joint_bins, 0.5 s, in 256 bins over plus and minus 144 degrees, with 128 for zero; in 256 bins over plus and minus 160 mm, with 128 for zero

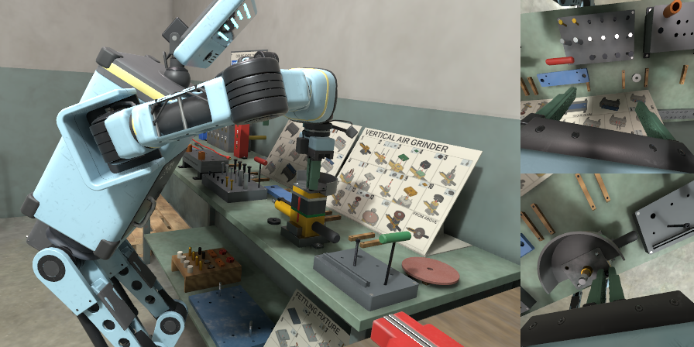R joints 142 30 -103 101 -71 86 52, 491 -117 161, 1 0 -100, 29 -96 1, 8. L joints 152 79 -88 122 -65 115 -119, 348 387 255, 1 1 -100, -21 98 0, 106. Torso joints 386. Base. Camera 379 -1048 407, -2 97 -24, 100 3 7

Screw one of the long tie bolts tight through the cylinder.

133 127 122 128 132 123 182 0 128 128 128 128 128 128 128 245 128 128 128 128
